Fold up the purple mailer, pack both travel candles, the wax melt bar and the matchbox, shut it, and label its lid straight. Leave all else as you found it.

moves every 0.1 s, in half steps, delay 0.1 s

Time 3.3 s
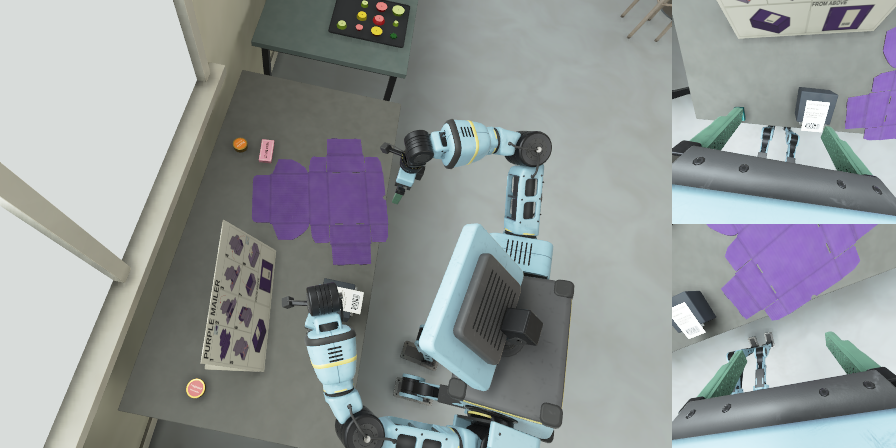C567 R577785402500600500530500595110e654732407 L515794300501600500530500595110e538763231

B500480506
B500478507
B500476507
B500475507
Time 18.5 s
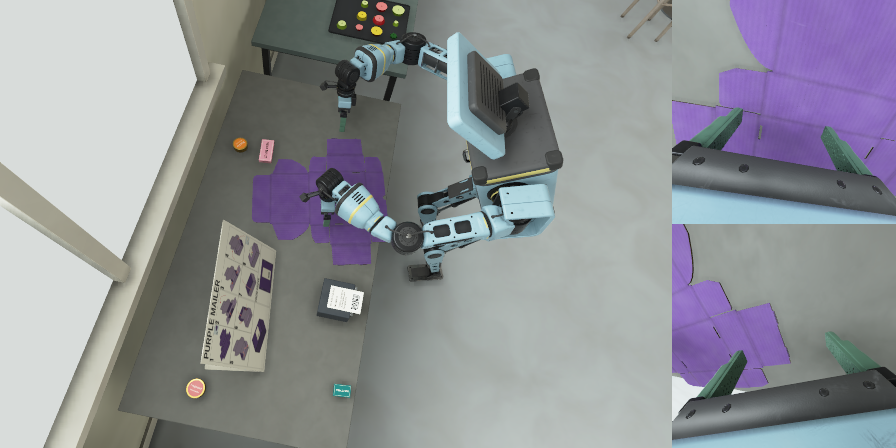C567 R537846506501597475502525597110e601800561 L523854409500600500496500600110e584798363

R482490478521494502500e465476464
R486488480520494503500e470476467
R487490485517496503500e476478473
R489490488514498502500e478478476
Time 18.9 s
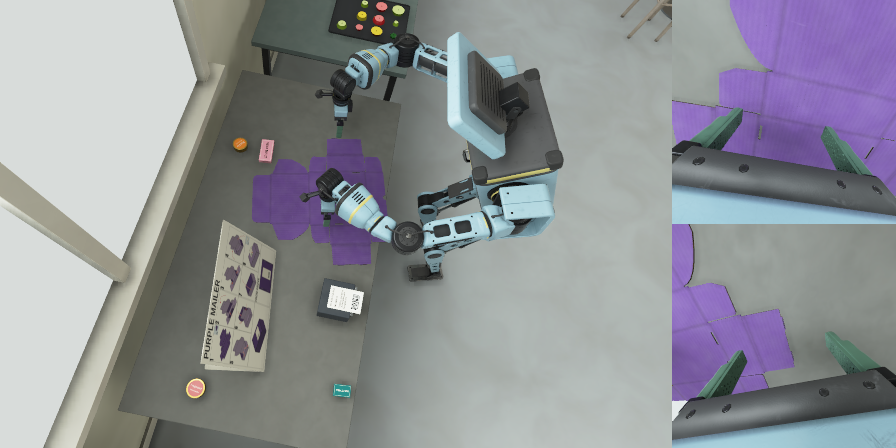C567 R534844501502600491497509600110e593794553 L523854409500600500496500600110e584798363

R491492494511498502500
R495494496507498503500
hold
R499498498
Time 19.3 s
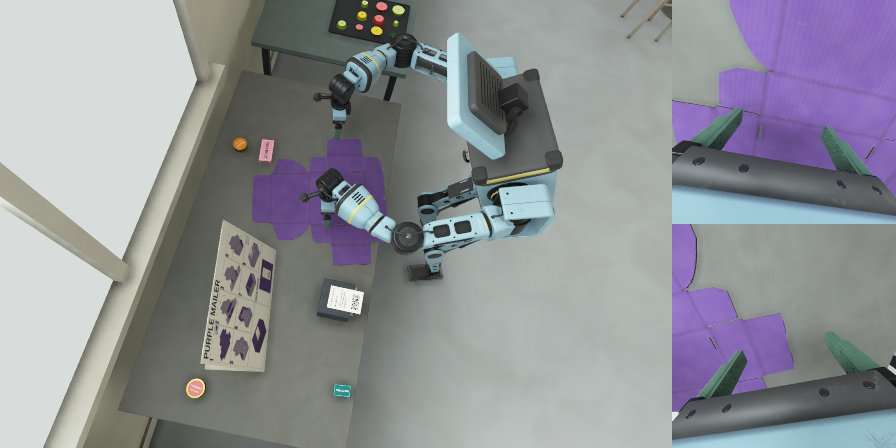C567 R532842499500600499496501600110e590791549 L523854409500600500496500600110e584798363

hold
hold
R490512490502500499460 L500500500500500500460
R481522477502500499460 L500500500500500500460
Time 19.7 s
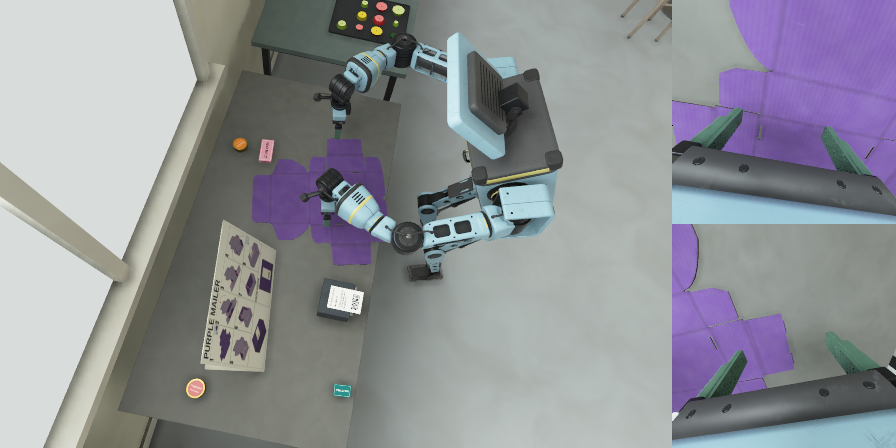C567 R531842499500600499495501600110e589791549 L523854409500600500496500600110e584798363

R478528472500500500460 L500500500500500500460
R476526473500500500460 L500500500500498500460
R476526473500500500460 L500500500500498500460
R476524473501500502460 L500500500500500500460
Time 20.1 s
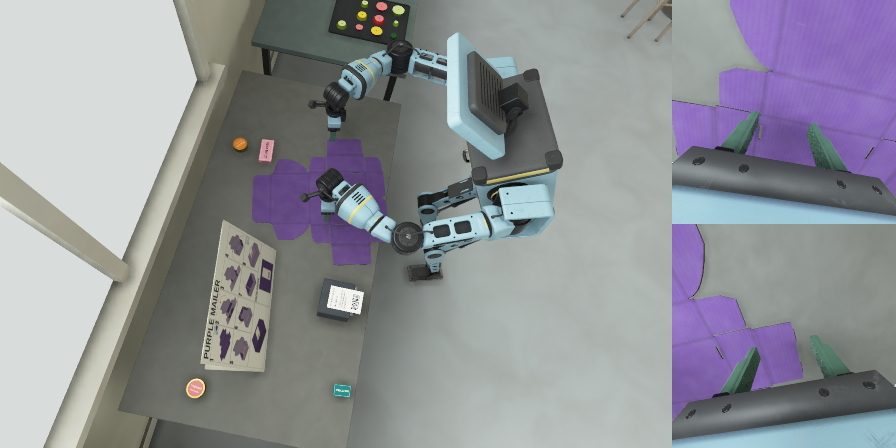C567 R527848494501600500496500600063e586793542 L523854409500600500495500600060e584798362

R477526474501500502460 L500500500500500500460
R477526474500500500466 L498500501500500500469
R481520479
R487514485
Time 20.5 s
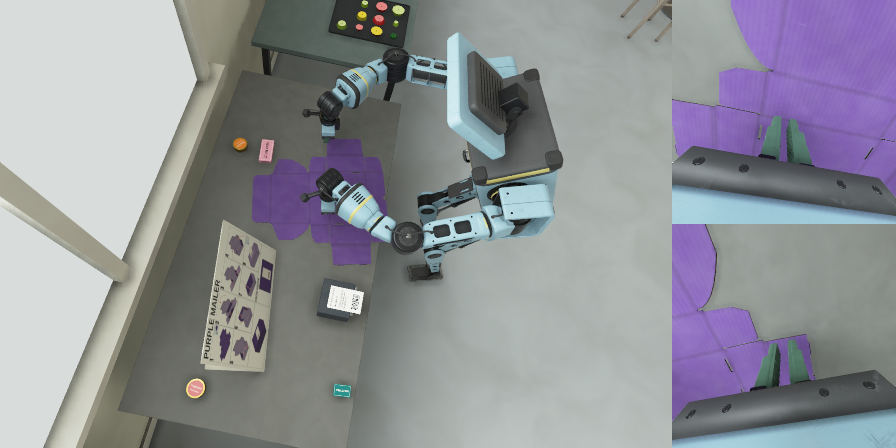C567 R521853488501600500496500600005e582796534 L523854409500600500495500600003e584798363

R493506493
hold
hold
R500500500
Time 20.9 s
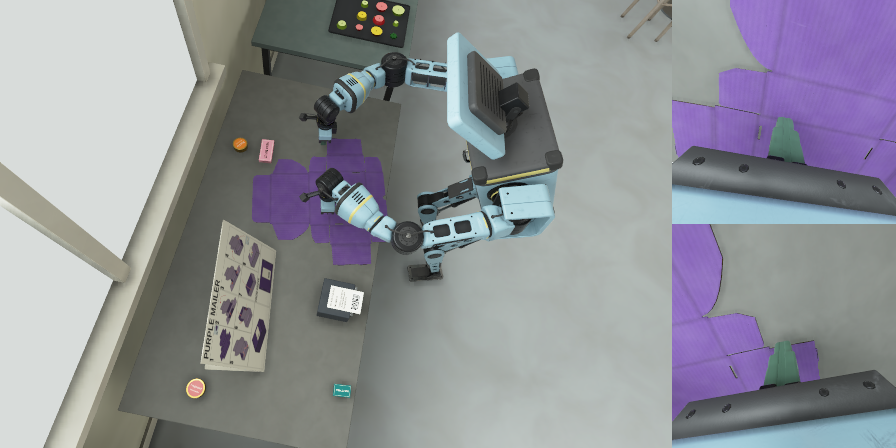C567 R520855486501600500496500600000e581797530 L523854409500600500495500600000e584798363

R499504498 L499504498
R494520487 L494522495
R488534476 L490540492
R486542473501498502500 L488544494500498500500
R488538476 L489538495501498502500
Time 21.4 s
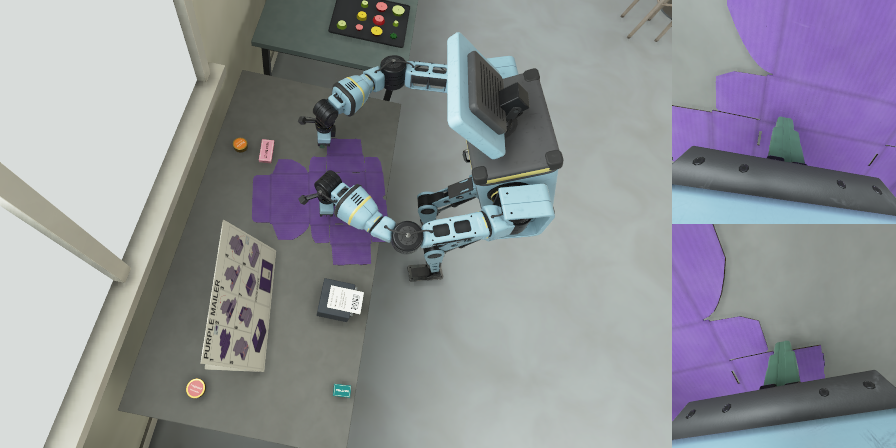C567 R518859483501600500496500600000e581798527 L521859408500600500495500600000e584800364

R495530486 L496528498
R498518497 L499518498
R499512498e499498496 L498512501
R499510498 L500510500
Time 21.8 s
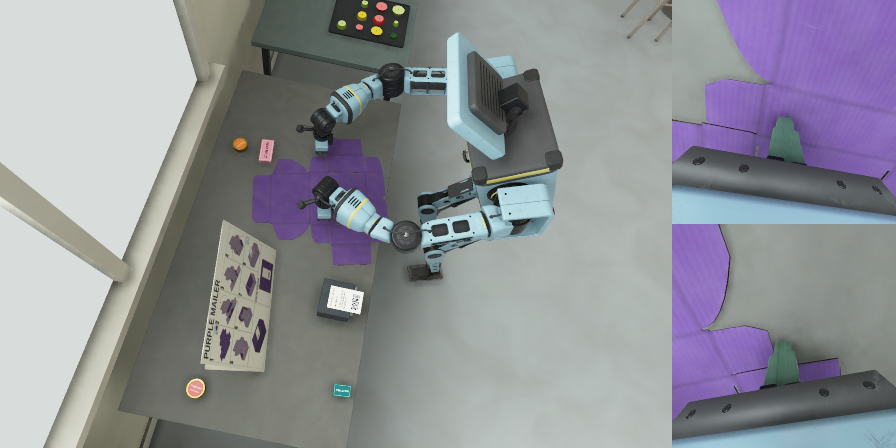C567 R517865480500600501495499600000e580801522 L520865408500600500494500600000e584803366

hold
L500506500
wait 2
R501506494 L500508500
R500504490 L500510500
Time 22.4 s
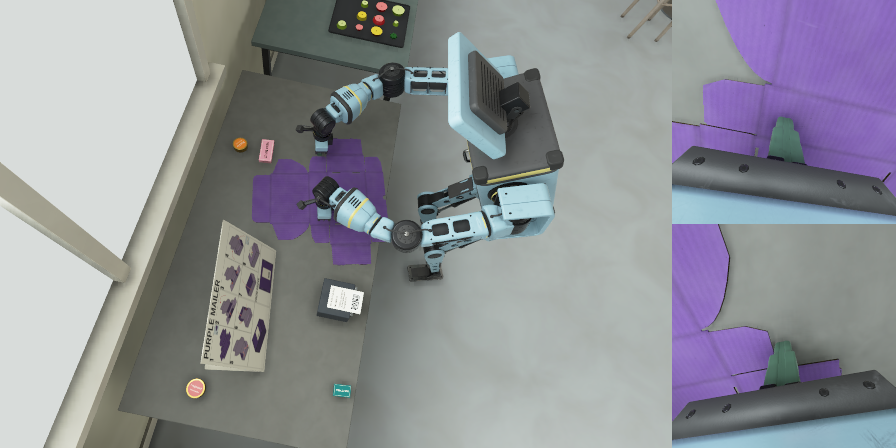C567 R516866480500600501495499600000e580801521 L520865408499600500494500600000e584803366

R501504487
R501504484
R501498487
R500492490
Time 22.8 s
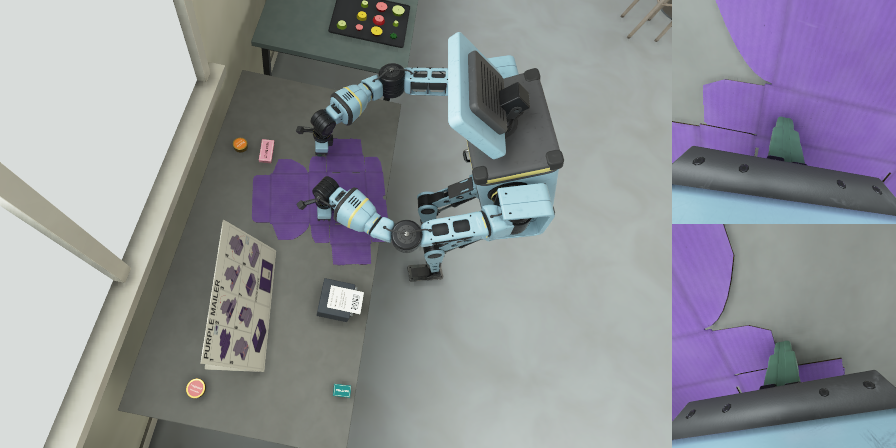C567 R517866479500600501495499600000e580801520 L520865408499600500494500600000e584803366

R500484490
R500480490
R499476488
R500474486
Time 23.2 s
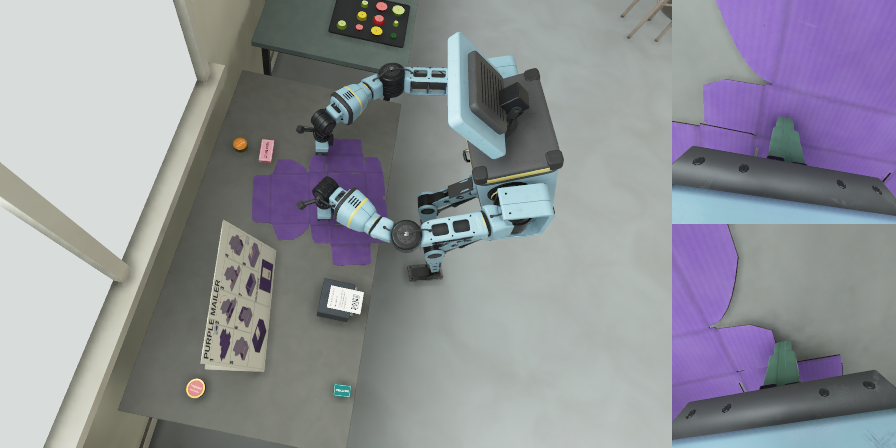C567 R517863478500600502495498600000e580800521 L520865407499600500494500600000e584803366

R500472483
R502472479
R502472474
R502476472
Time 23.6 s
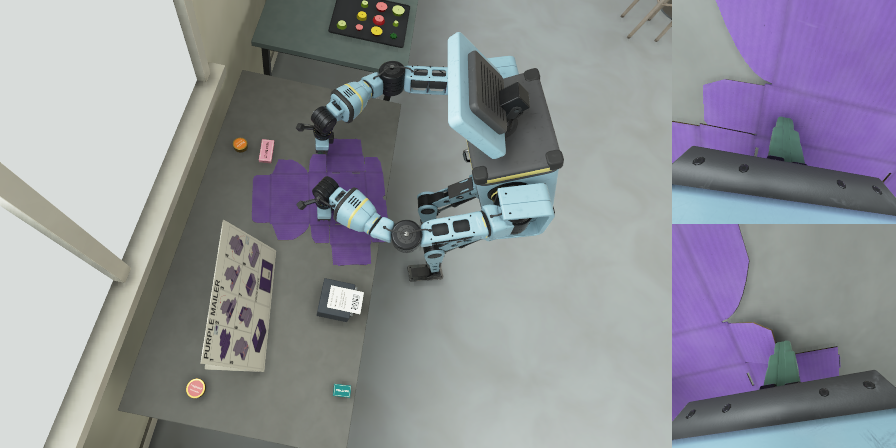C567 R517857477500600502495498600000e579797520 L520865407499600500494500600000e584803366

R503482469
R503488466
R502494462
R503500456
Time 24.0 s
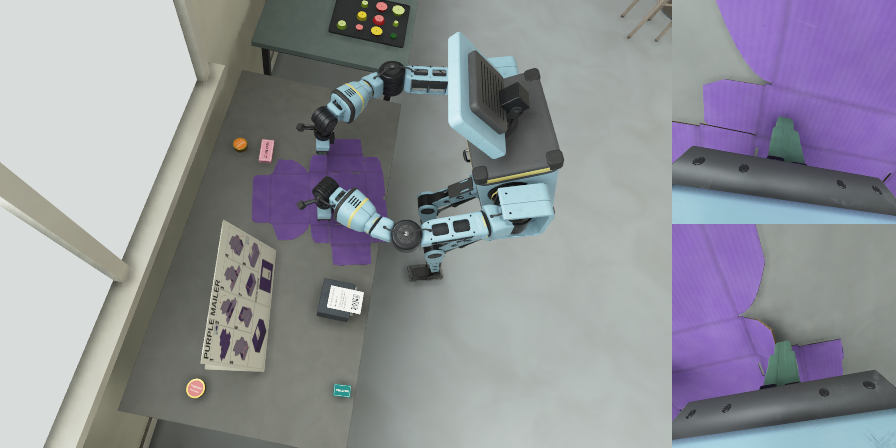C567 R517852472499600502495498600000e578795517 L520865407499600500494500600000e584803366

R504500453494500499500
R503498449490500500500
R503506452489500498500e498502477
R502514454487500499500e498506480
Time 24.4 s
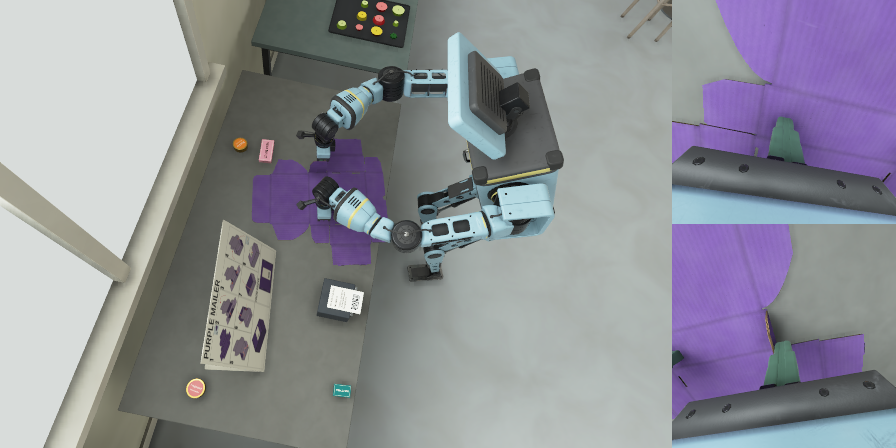C567 R518851462500600498495502600000e577795511 L520865407499600500494500600000e584803366

R501524460487500499500e500510483
R501530463490500500500e502518479
R501536470494500499500e504520478
R501536477 L500508500
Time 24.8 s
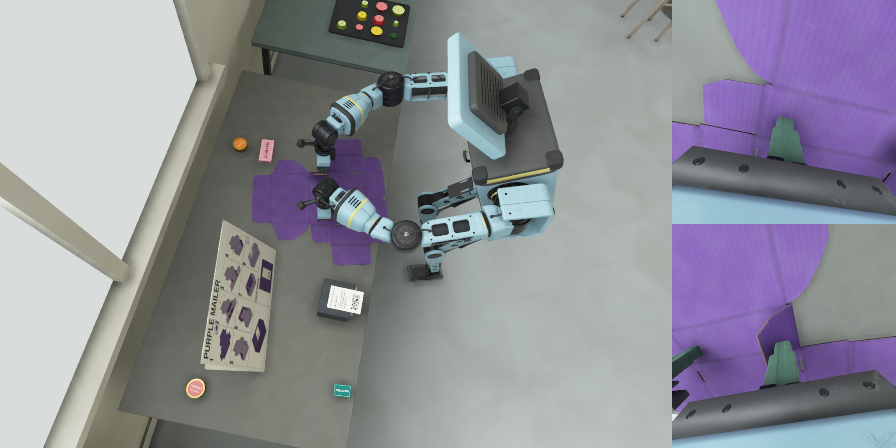C567 R518856453500599489495511599000e577798507 L520865407499600500494500600000e584803366

R500534486 L501494494
R500532490 L501480484
R499526496 L502472450
R500516497 L506476415
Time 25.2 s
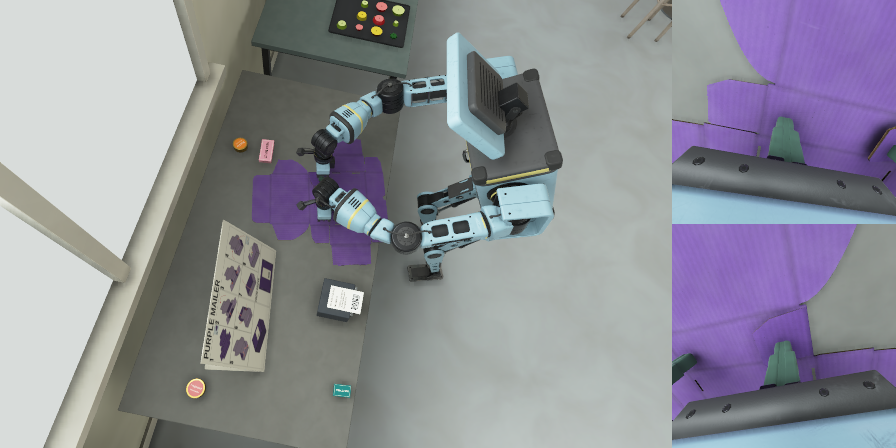C567 R518863449501599488495512599000e578801502 L520864406500600500494500600000e584803364

L507492395e521492422
L505506396
L504516419
L504526446
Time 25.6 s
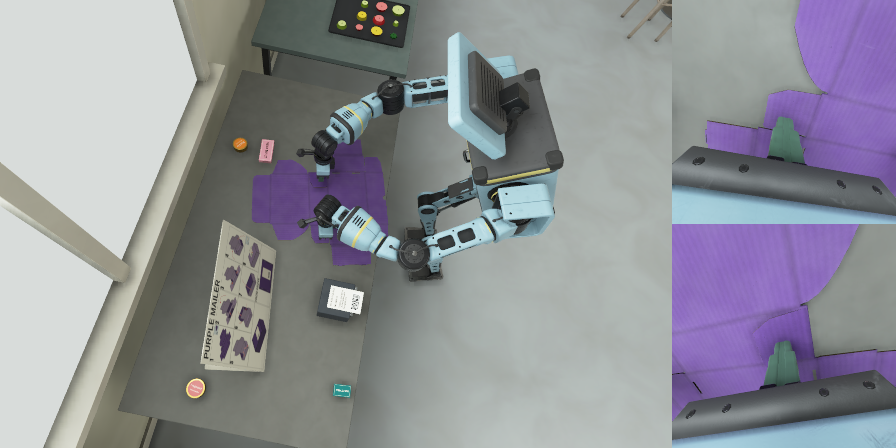C567 R518864449500599488495512599000e578801502 L521861386499600500494500600000e589801348

R500514497 L499528474
L497526492
L498516501
hold
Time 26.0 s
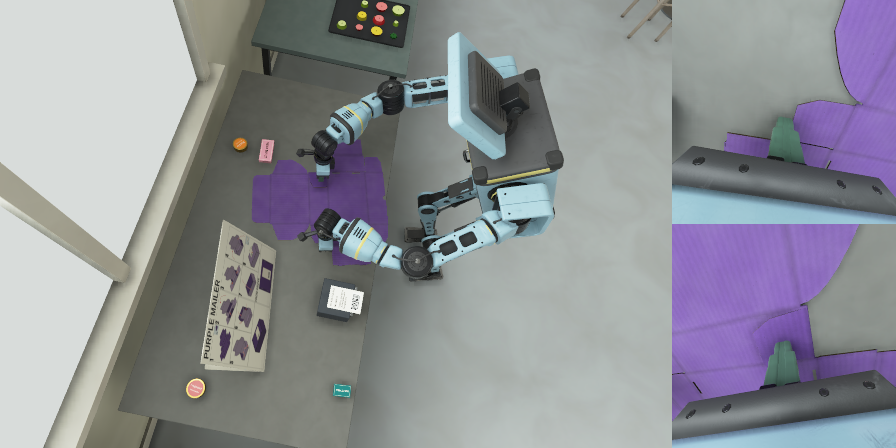C567 R518864449501599488495512599000e578801502 L522866378499600500494500600000e591804345

hold
L498506504
L497504507
L498504511
L498502514
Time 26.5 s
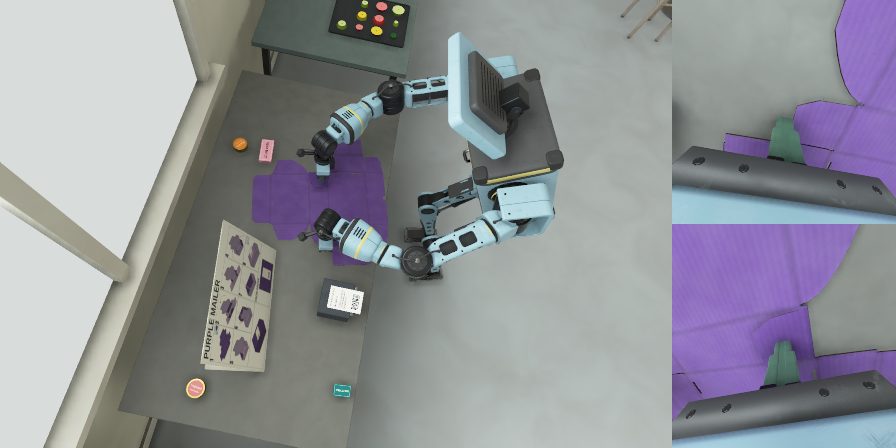C567 R518864449501599488495512599000e578801502 L522866379499600500494500600000e591804345

L498498514
L498492514
L498484514
L497480517
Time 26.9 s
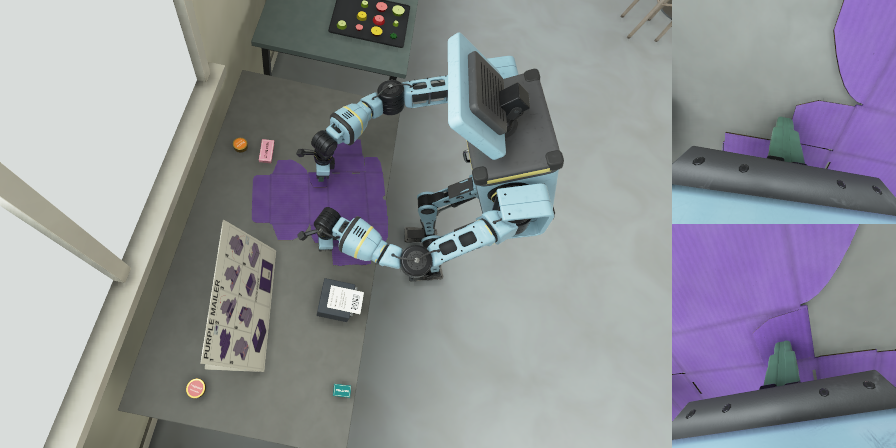C567 R518864449501599489495511599000e578801502 L522865379499600499494501600000e590804346

L498476518
L497474520
L497472524
L497474527
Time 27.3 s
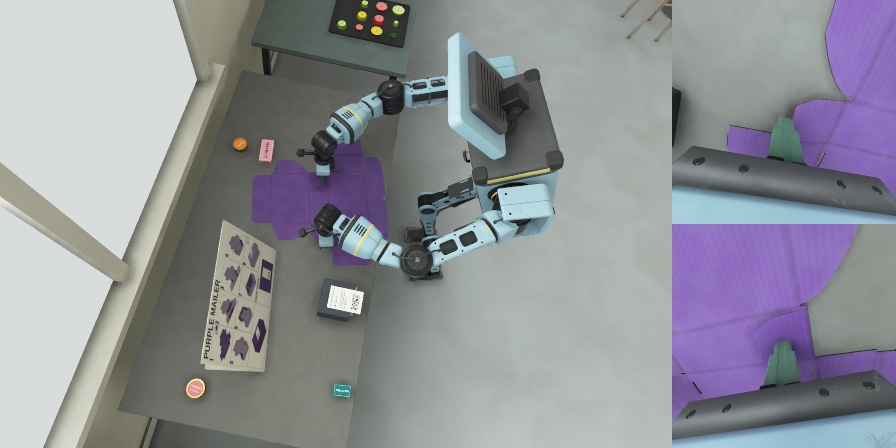C567 R518864449501599489495511599000e578801502 L522860380499600499494501600000e590802346

L497476531
L497480534
L496484537
L496490537e490490517
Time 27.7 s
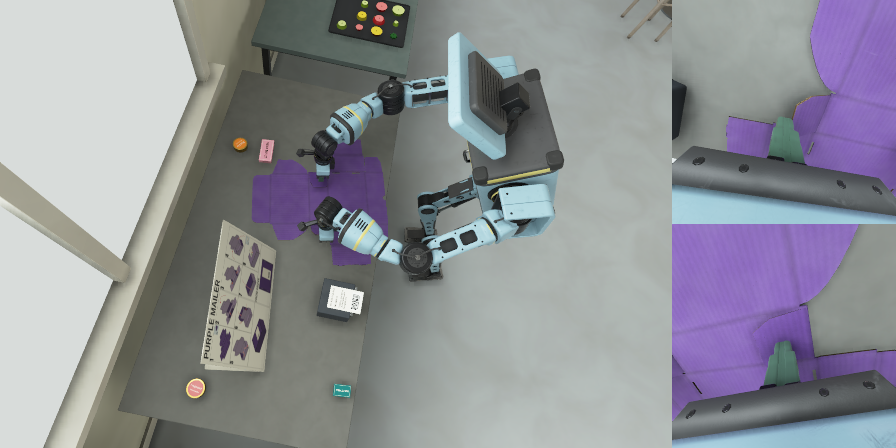C567 R518864449500599489495511599000e578801502 L521854383499600499494501600000e589799347

L496498539e489492520
L497502541
L495498545506500501500
L494498551510500500500
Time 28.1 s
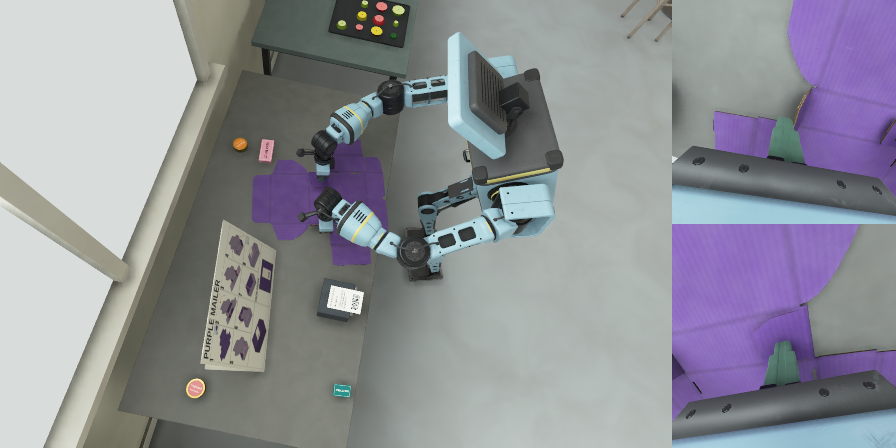C567 R518864449501599488495512599000e578801502 L521852391500600500494500600000e587798351

L494508551512500499500
L495516545513500501500
L496524539513500501500
L495530535510500500500
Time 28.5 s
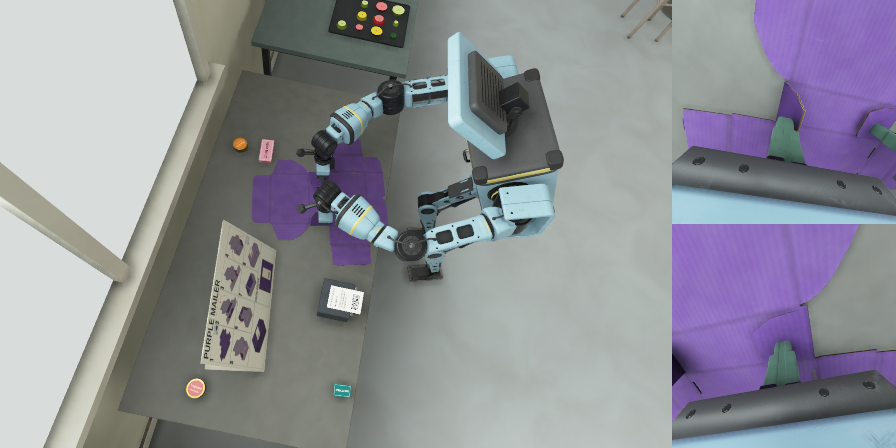C567 R518864449501599488495512599000e578801502 L520853402499600508494492600000e585799356

L496536529
L497536524
L499536516
L499534508
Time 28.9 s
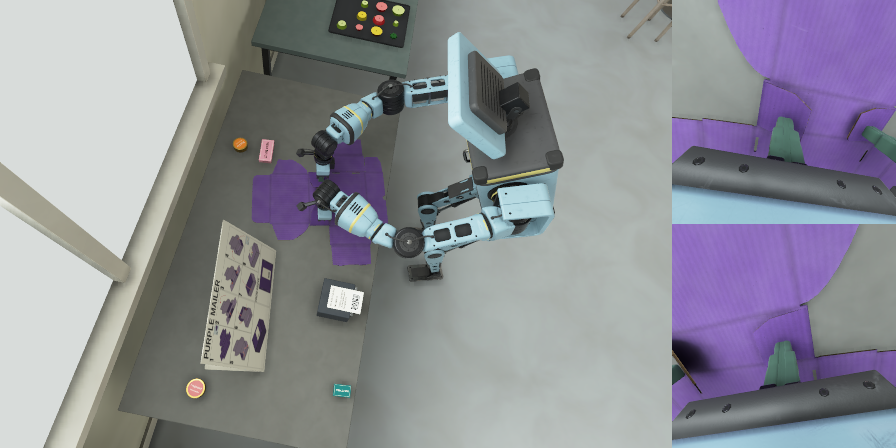C567 R518864449501599488495512599000e578801502 L520860408499599512494488599000e585803361

L498526504
R500510500 L497518502
R500486507
R499460520 L497510500
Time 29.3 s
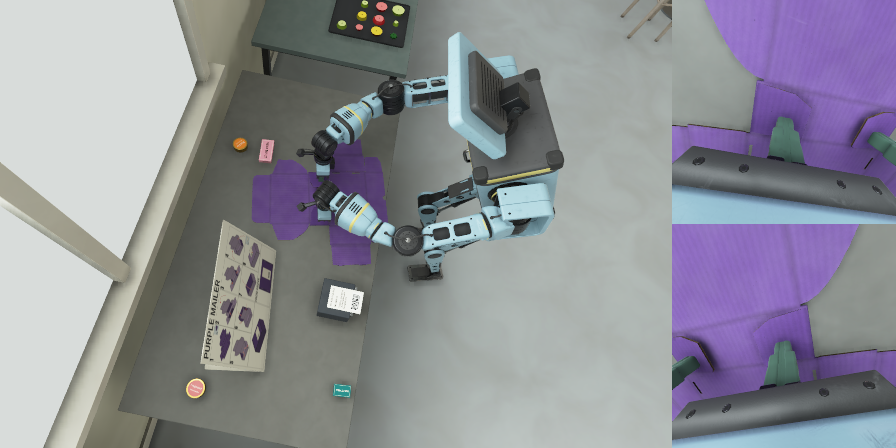C567 R518864449500599488495512599000e578801502 L520864410499599512494488599000e585805363

R495448538507500500500 L499486488
R494456551516500501500 L500460476e499476471
R495470559516500501500 L501446460493500500500
R499482569514500500500 L504454451486500500500
